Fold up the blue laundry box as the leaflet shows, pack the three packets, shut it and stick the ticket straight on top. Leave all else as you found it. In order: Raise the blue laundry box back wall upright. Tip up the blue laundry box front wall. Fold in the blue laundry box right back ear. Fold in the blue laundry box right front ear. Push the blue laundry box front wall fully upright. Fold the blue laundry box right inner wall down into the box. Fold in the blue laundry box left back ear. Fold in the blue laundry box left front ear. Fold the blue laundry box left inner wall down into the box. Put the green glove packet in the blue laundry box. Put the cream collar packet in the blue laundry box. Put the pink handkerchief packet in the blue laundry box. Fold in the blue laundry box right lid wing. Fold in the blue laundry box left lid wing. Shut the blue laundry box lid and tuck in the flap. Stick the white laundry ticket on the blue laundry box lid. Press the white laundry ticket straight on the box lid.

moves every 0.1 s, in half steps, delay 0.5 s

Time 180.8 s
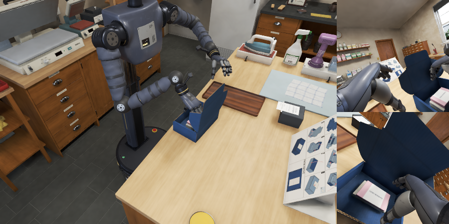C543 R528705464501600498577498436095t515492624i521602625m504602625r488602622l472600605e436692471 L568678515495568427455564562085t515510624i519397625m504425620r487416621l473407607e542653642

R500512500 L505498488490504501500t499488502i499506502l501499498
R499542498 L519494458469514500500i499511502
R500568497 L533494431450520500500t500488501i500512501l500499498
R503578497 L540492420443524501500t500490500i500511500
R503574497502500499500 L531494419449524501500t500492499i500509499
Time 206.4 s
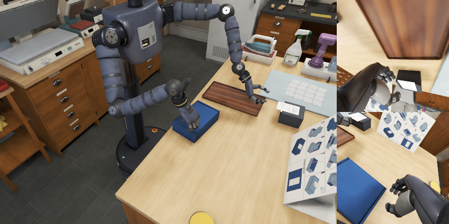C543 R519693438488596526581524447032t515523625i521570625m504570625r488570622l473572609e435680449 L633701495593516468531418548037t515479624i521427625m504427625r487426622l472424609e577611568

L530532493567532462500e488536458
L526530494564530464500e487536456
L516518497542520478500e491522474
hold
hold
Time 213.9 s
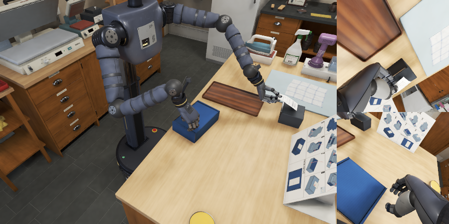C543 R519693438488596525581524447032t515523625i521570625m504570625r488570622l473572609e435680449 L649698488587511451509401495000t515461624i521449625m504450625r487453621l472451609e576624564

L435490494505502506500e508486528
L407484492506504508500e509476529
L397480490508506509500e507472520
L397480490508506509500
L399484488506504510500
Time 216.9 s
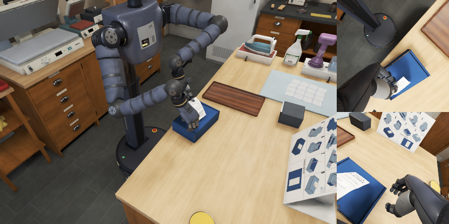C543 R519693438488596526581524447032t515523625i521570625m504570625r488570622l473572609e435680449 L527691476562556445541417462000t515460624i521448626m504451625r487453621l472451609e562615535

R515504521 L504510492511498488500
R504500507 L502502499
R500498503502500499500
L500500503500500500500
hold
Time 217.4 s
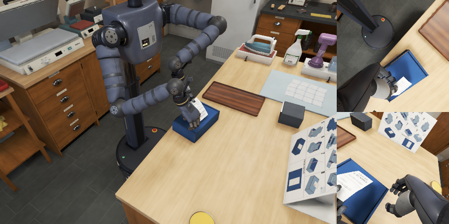C543 R521694442488596526581525447032t515523625i521570625m504570625r488570622l473572609e438680450 L528692475565556449537417457000t515460624i521448626m504451625r487453621l472451609e559615531

hold
hold
L500500500
hold
hold
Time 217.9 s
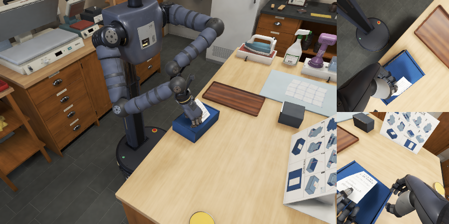C543 R523694445488596526581525447032t515523625i521570625m504570625r488570622l473572609e439681451 L528693474569554452533418453000t515460624i521448626m504451625r487453621l472451609e556616528

L500506500500504500500
R503502503 L498512501498506501500
R513508518498500501500 L498518504
R521514535 L498520504
R521514535 L495524507
R516512526 L491526508
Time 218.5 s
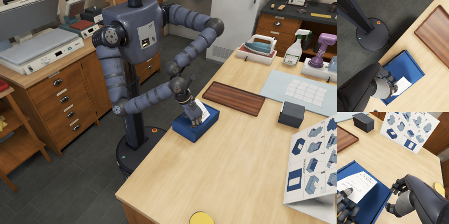C543 R523694445488596527581525447032t515523625i521570625m504570625r488570622l473572609e439681451 L528693474569555452532418453000t515460624i521448626m504451625r487453621l472451609e556616528

R515512524 L488528510
R520514530 L488530510e498530501
R533524545 L489528509e501542507
R546532558e525500518 L494526508e500538506
R538534549e517494501 L498516504
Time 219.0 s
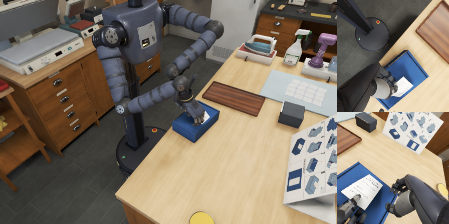C543 R527697450487596526581525447032t515523625i521570625m504570625r488570622l473572609e442682454 L528699475567555450532418453000t515460624i521448626m504451625r487453621l472451609e556619528

R522530529e506498498
R506522510
R500516503
R500514500
R501512502
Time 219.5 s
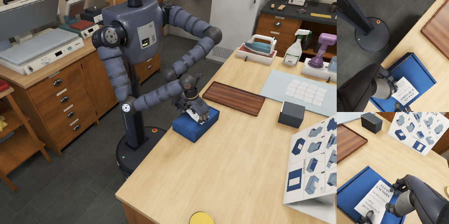C543 R536703462487596526581525447032t515523625i521570625m504570625r488570622l473572609e447683459 L525706477567555450532418453000t515460624i521448626m504451625r487453621l472451609e555627528

R500508500 L501500502
R498506501
hold
Rm500502501r499502500
Rm499503501 Lt500492497i500505498m500503499
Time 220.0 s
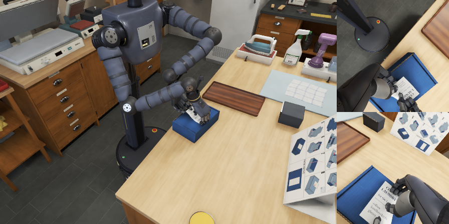C543 R537708464488596526581525447031t515523625i521570625m504569625r488570622l473572609e448683459 L525707477567555450532418453000t515460624i521448626m504451625r487453621l472451609e555627528

Rr499503500 Lt500497499i500502499m500501499
Rm499503502 L500500500t500501500i500499500m500499500r500499500l500499500
Rm500504502 Lt500502500i500497500m500498500r500497500l500497500
Rr500502501 Lt500503500i500496500m500497500r500496500l500496500
Lt500504500i500495500m500496500r500495500l499495500
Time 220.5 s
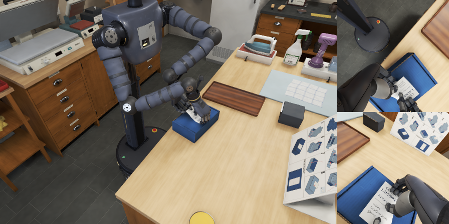C543 R537709464488596525581524447031t515523625i521570625m504568624r488569621l473572609e447683459 L525707477567555450532418453000t515460624i521448626m504450625r487453621l472451609e555627528

Rm500505502 Lt500507500i500489500m500488500r500490500l500487500
Lt500505500i500489499m500489499l500489500
Rr500502501 Li500491499m500493499r500491501
Rm500506502 Ll501496500
Li500500501m500496501
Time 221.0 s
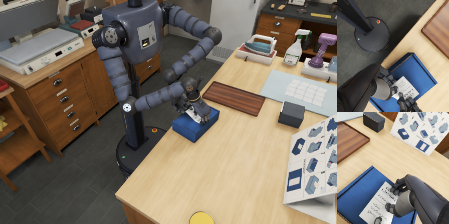C543 R537709464488596525581524447031t515523625i521570625m504568625r487570621l473572609e447684459 L525707477567555450532418453002t515463624i521446625m504447626r487450621l472448609e555628528

Li500503501
Rr500502501 Li500504501m501495502r500499500
Rm499507503
L498502504m500494502
L489500512499500498500
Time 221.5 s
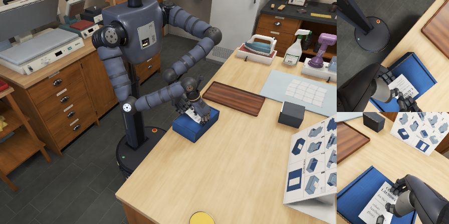C543 R537709464488596525581524447031t515523625i521570625m504569625r487570621l473572609e447683459 L525706477567554450532418453017t515469624i521433624m504440624r487438622l472436609e555627528

L478498521
Rm500507502 L471498524497500497500e494520500
L478496526498500494500m500496501e501528507
Rm500508502 L511492538m500502499e523514528
Rr500501500 L546488552499500498500m500503499
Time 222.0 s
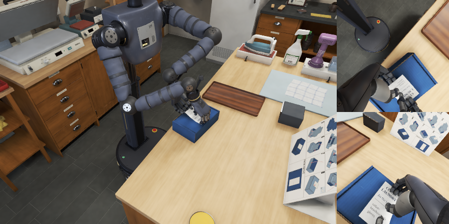C543 R537708464488596525581524447031t515523625i521570625m504569625r487571622l473572609e447683459 L525706477567554450532417453016t515469624i521437626m504438625r487437622l473435609e555627528

L566486560m500503499
L567488561499500498500
L566488560m500501500
L563486559499500498500
Rm500508502 L563486559
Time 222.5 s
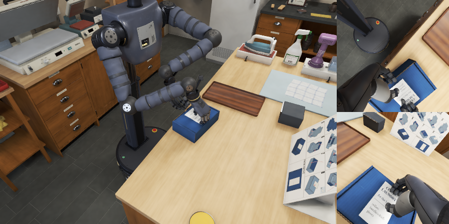C543 R537708464488596525581524447031t515523625i521570625m504570625r488571622l473572609e447684459 L522705486569552449529416455018t515469624i521437626m504435626r487437622l473435609e556631530

L566488560499500498500
Rm500509502 L566488560
L560488556
L538492533
hold
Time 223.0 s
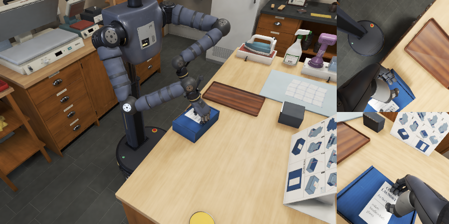C543 R537708464488596525581524447031t515523625i521570625m504569625r488571622l473572609e447684459 L540701503569550448528415456017t515469624i521437626m504437625r487437622l473435609e570625549

Rm500508503r500500501
Rr500499500 L500502497
R499506498500500500500t500498500i500503500m500511503r500503500l500503500 L504500502t500504500i500496500m500496500r500496500l500496500
R497502503496502498500 L519490513t500513500i500487500m500487500r500487500l500488500
R495496504493506495500t500496500i500504500m499513502r500504500l500504500 L536480524499500498500t500521500i500480500m500482500r500480500l499481500
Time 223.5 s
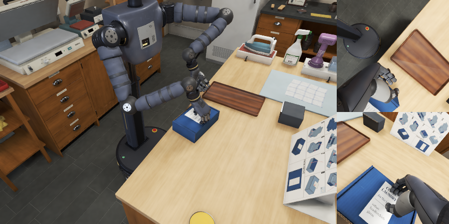C543 R537708464488596525581524447032t515523625i521570625m504570625r488571622l473572609e447684459 L553698516569549447528414457017t515469624i521437626m504437625r487437622l473435609e578618571

R494492505492506494500t500496500i500503500m499514501r500503500l500503500 L543478529t500525500i500475500m500478500r500475500l499476498
R491490508489506493500i500503500l500503500 L542478528t500522500i500479499m500481500r500480500l500480497
R480496514485508492500t500497500m500502499r500502500 L525486518m500485500r500487499
R469504519483512489500t500497500i500503500m501495499r500503500l500503500 Le501488510
R463508521481514487500m501493499
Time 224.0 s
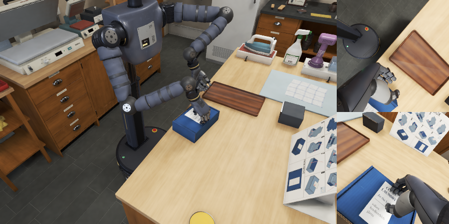C543 R537708465490597523581522446036t515522625i521572625m504574626r488574622l473575609e447684459 L556696517570549448528414456032t515476624i521429626m504429626r487429622l473427609e578617573

R465510521481512487500
R479520515486506493500
R494526505496502498500
R500518500
R500510500
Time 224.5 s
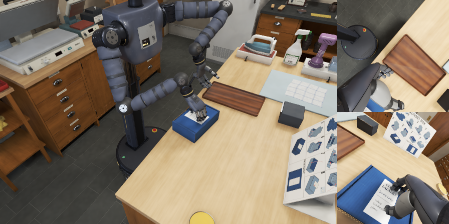C543 R532707468500599511577507437047t515517625i521577625m504582626r488577622l473579609e441687462 L563693522570549447527414457082t515502624i521405625m504405626r487404621l472403606e579612586

R498498501
R500486503
R513486513m499501501
R523492525
R527498532m500499500
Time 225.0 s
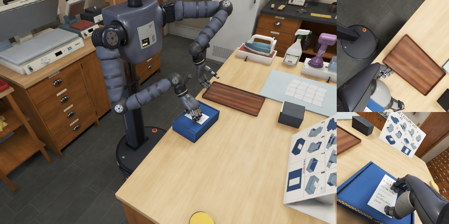C543 R529710469506600503574498433046t515516625i521578625m504577624r488578622l473580609e434689465 L563693522570548447527414457083t515502624i521405625m504404626r487404621l472403606e579611585

R526502531m500499499
R517514517
R507524505
R500518500e495500497
R496510501
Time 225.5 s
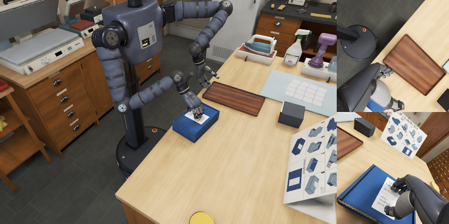C543 R532708473505600504574499433047t515516625i521578625m504579626r488578622l473580609e438690466 L563693522570549447527414457083t515502624i521405625m504404626r487404621l472403606e579611585

R497498500m501502502
R503486497
R522486479
R537494466m500499500
R528510474
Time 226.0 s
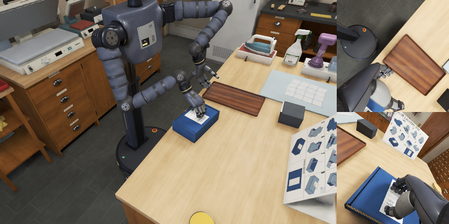C543 R535710476506600503574498433046t515516625i521578625m504577624r488578622l473580609e441690469 L562693522570548447527414457083t515502624i521405625m504404626r487404621l472403606e579611585

R511522491
R499518498
hold
Rm500502501
hold
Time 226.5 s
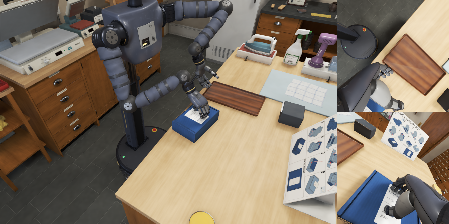C543 R540709472504600504575499433047t515516625i521578625m504578626r488578622l473580609e445688467 L563693522570549447527414457083t515502624i521405625m504404626r487404621l472403606e579611585

Rm499502502
hold
R497508500
R497482500
R493454495t500496500i500504500m500507502r500504500l500504500e516488482
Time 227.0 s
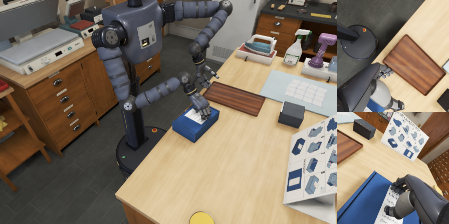C543 R541710471506600503575498433046t515516625i521578625m504577624r488578622l473580609e445688467 L563693522570548447527414457083t515502624i521405625m504404626r487404621l472403606e579611585

R473446471t500487500i500512500m500513500r500512500l500512499e492482457
R447458446i500512500r500512500e459484448
R432466434m500507499l500507499e441480442
R431470433e437478443
R433470433e435478450
R438470435e434478459
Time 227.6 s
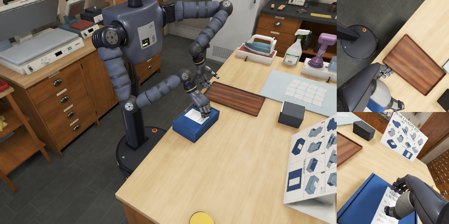C543 R540704470505600504575499433052t515514625i521580625m504582626r488581622l473583609e446687466 L563693522570549447527414457083t515502624i521405625m504404626r487404621l472403606e579611585

R438470435e434474462
R435470435
R433470433
R437474438
R462484461
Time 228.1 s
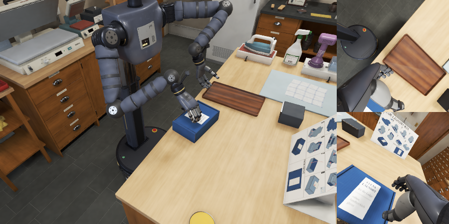C543 R522695453505600504575499433073t515503625i521590625m504591626r488591622l473592608e432682451 L563693522570549447527414457083t515502624i521405625m504404626r487404621l472403606e579611585

R487494487
hold
hold
hold
R500500500
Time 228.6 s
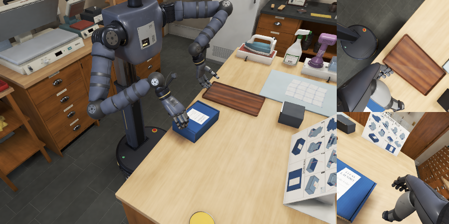C543 R505688436505600504574499433073t515503625i521590625m504591626r488591622l473592608e413674442 L563693522570549447527414457083t515502624i521405625m504404626r487404621l472403606e579611585

hold
hold
hold
hold
hold
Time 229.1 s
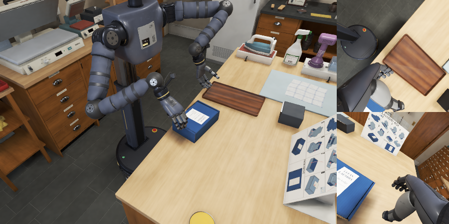C543 R505687435504600504575499433073t515503625i521590625m504591626r488591622l473592608e411673442 L563693522570549447527414457083t515502624i521405625m504404626r487404621l472403606e579611585

hold
hold
hold
hold
hold
hold
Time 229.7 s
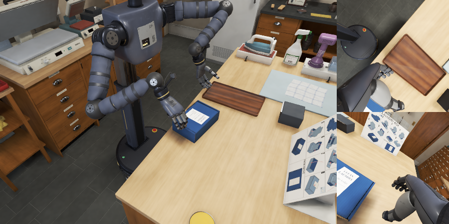C543 R505687435504600504575499433073t515503625i521590625m504591626r488591622l473592608e411673442 L563693522570549447527414457083t515502624i521405625m504404626r487404621l472403606e579611585

hold
hold
hold
hold
hold
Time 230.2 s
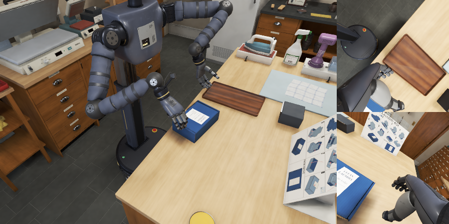C543 R505687435504600504575499433073t515503625i521590625m504591626r488591622l473592608e411673442 L563693522570549447527414457083t515502624i521405625m504404626r487404621l472403606e579611585

done
